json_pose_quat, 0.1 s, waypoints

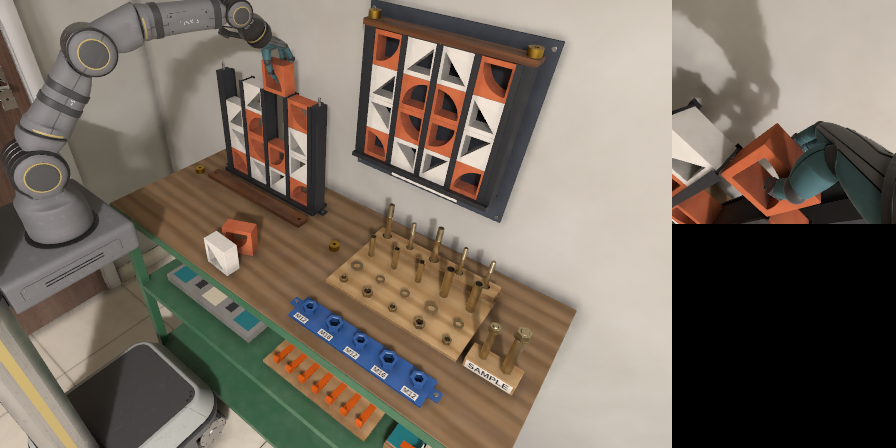R 645 -122 1172, 12 -6 -99, 99 -3 12, 23, tips 12 22 104, 18 54 105, 4 61 105. Base. Camera -175 -941 1599, 63 46 -63, 62 -78 4
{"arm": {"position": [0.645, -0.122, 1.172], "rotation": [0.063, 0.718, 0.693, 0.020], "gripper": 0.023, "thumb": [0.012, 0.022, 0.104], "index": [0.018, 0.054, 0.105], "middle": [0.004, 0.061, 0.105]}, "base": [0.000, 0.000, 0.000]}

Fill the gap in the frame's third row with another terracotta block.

{"arm": {"position": [0.645, -0.122, 1.165], "rotation": [0.064, 0.717, 0.694, 0.020], "gripper": 0.009, "thumb": [0.014, 0.031, 0.102], "index": [0.018, 0.048, 0.104], "middle": [0.004, 0.060, 0.104]}, "base": [0.000, 0.001, 0.000]}
